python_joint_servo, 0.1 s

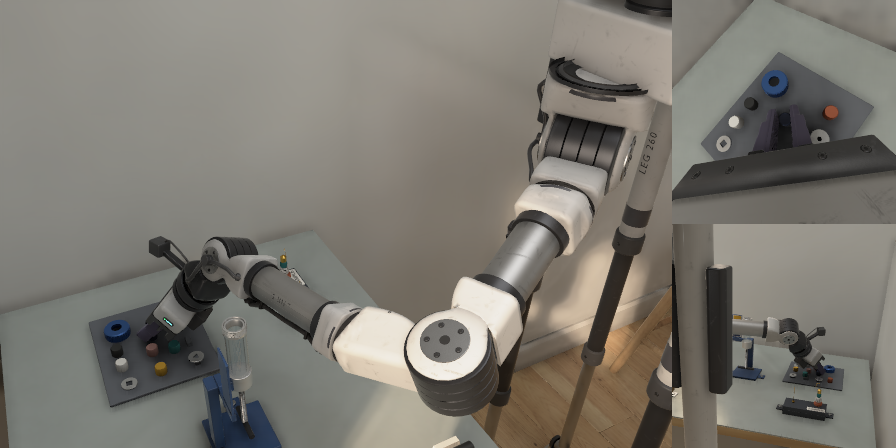R joints -30 71 98 102 137 51 -41, 796 -295 28, 50 -46 -73, -68 -73 -1, 18. Torso joints 619. Base. Camera 892 515 724, -39 -74 -55, -88 47 0
arm.servo_j([-0.532, 1.235, 1.711, 1.776, 2.398, 0.889, -0.713])
arm.gripper.move(0.018)
torso.move(0.619)
base.move(0.000, 0.000, 0.000)

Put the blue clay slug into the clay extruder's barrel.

arm.servo_j([-0.532, 1.234, 1.711, 1.777, 2.398, 0.890, -0.714])
arm.gripper.move(0.015)
